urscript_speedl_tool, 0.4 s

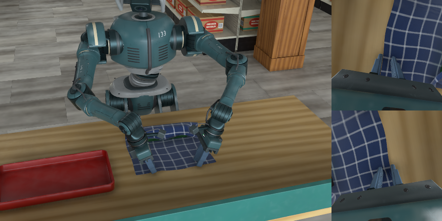R -37 929 1145, 34 94 8, 22 0 -98, 23. L 131 929 1185, -34 94 -8, -22 0 98, 24. Base. Camera 944, 1 52 86, 100 -1 0

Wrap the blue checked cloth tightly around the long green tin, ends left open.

speedl(in_tool([-0.001, 0.000, -0.002, 0.00, -0.01, 0.00]), a=5) # right
rq_move(255) # right
speedl(in_tool([0.002, 0.000, -0.003, 0.00, 0.00, 0.00]), a=5) # left
rq_move(255) # left
set_base([0.000, 0.000, 0.000])
